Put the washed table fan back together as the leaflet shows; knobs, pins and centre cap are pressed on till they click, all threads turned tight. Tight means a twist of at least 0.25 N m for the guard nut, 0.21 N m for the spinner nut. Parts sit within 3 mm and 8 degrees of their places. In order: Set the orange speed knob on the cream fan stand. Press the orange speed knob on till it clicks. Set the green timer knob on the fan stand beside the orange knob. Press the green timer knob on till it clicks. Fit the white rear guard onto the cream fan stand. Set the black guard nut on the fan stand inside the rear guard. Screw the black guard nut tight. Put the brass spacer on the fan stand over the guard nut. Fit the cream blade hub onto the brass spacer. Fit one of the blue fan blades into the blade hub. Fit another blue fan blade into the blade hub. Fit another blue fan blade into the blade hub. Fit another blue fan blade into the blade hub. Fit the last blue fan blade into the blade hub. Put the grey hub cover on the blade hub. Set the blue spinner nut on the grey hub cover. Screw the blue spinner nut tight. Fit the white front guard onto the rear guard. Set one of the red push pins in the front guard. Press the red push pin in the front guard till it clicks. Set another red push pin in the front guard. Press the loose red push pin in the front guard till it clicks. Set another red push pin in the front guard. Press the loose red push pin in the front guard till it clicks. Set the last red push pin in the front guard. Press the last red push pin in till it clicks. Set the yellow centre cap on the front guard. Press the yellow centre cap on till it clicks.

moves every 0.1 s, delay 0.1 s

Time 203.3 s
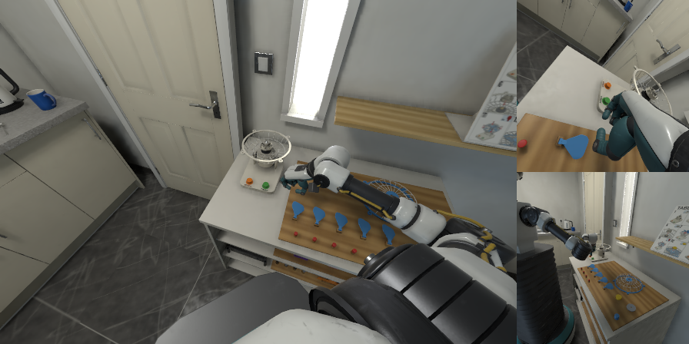C548 R538647353504600499413504550008t517528606i518560607m506544573r490540565l479539559e609594283 E474547

R510534472499485500500t500501499i500497499r500500499l500500499
R505520483500491500500t500501500i500501500r500500499l500499500
Ri500501500r500499500
R499500499r500500501
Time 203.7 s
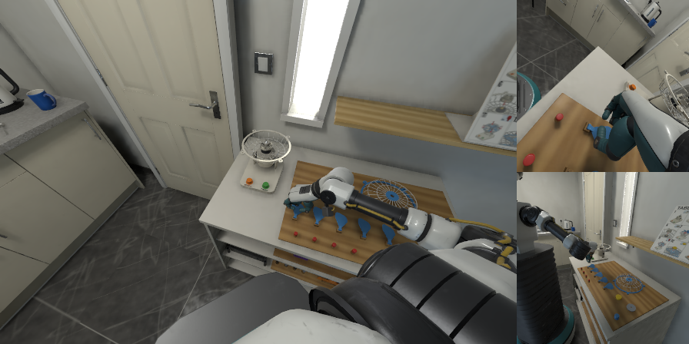C548 R542661343504600499405505531005t517532606i518560607m506543574r490540566l479539559e612592278 E474547

hold
Rl500501500
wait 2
R498499501
R498500502
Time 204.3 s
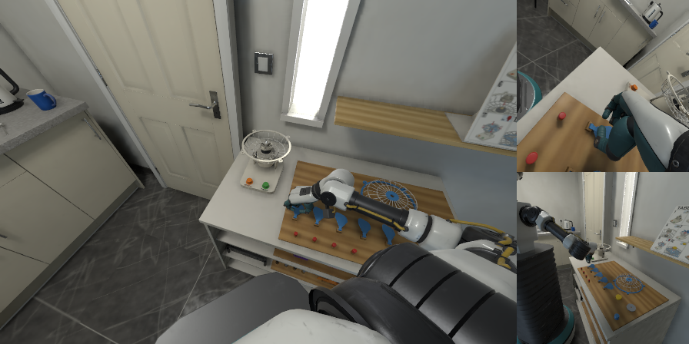C548 R543661342504600499405505531006t517532606i518562608m506543574r490540567l479539560e612592277 E474547

hold
hold
hold
R499508500500502500500
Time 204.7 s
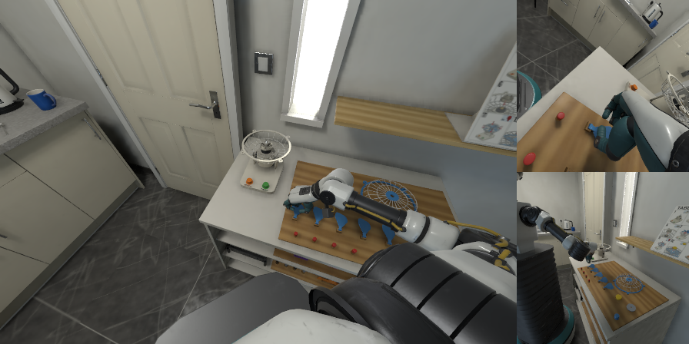C548 R542662343505600499405505531006t517532606i518562608m506543574r490540567l479539560e612593277 E474547

R498518499500505500500
R498524499499505500500
R498522499500504500500
R499520500
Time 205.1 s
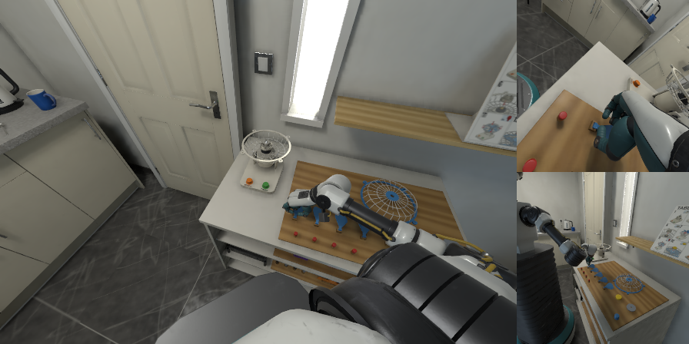C548 R542669343504600498407505535006t517532606i518562608m506543574r490540567l479539560e606604272 E474547

R499517500
R498511500
R499504500
hold
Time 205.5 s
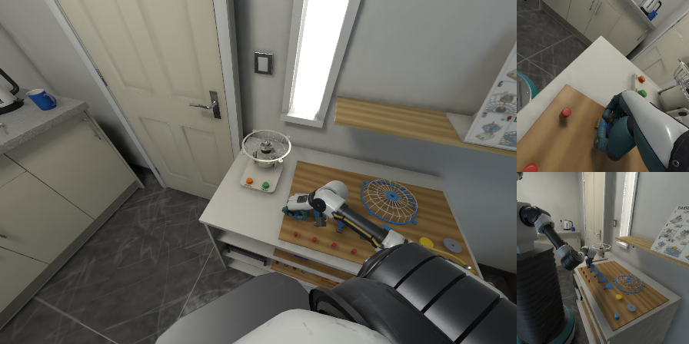C548 R542674343504600498407505536006t517532606i518562608m506543574r490540567l479539560e602609269 E474547

Ri500495500
hold
hold
Rt500503499i500498498r500500499l500500499
Rt501506498i501496497m500500497r500500497l500500497
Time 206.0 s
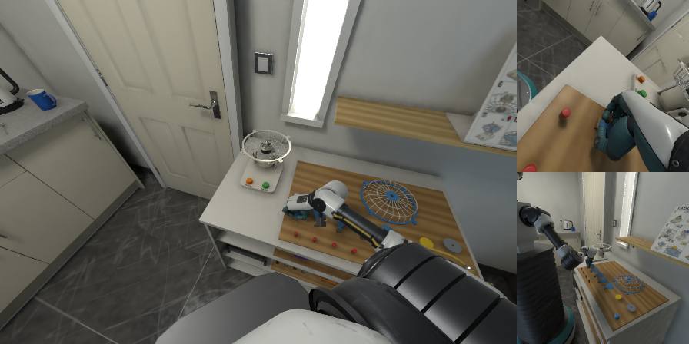C548 R542674343504600499407504536005t517532606i518560609m506543574r490540566l479539560e602609269 E474547

Rt501509496i501493495l501500497
Rt501507497m500500497r500500497
Rt501507497i502492496m500500497r500500497l501501498
Rm500500497r500500497l501500498
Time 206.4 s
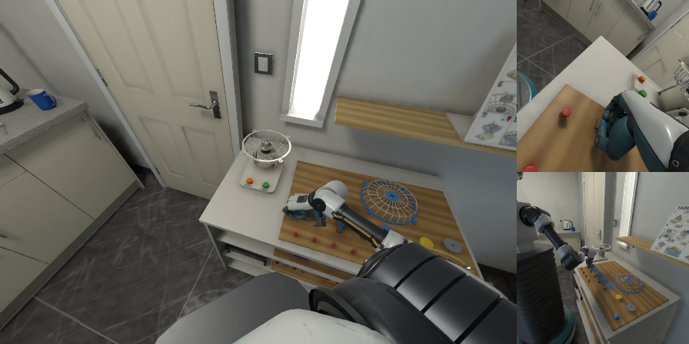C548 R542674343504600499407504536003t517534606i518560608m506544571r490540563l479539557e602609269 E474547

Rm500500497r500500497l500500498
Rm500500497r500500497l500500498
Rm500500497l500500498
Rm500500497r500501497l500501498
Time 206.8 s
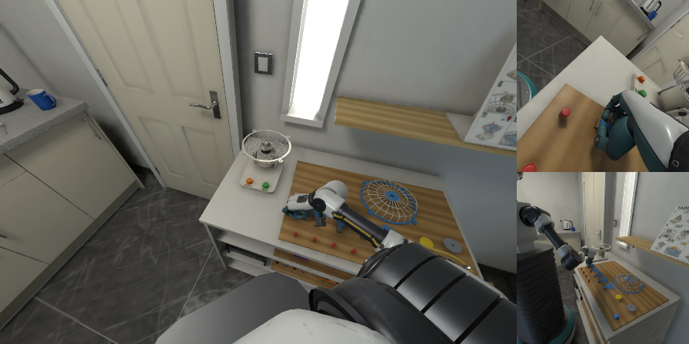C548 R542674343504600499407504536003t518534606i519560608m506544567r490540560l479540554e602609269 E474547

Rm500500497l500501498
Rm500501498
Rm500501498r500501499l500501499
Rm500501499l500501499
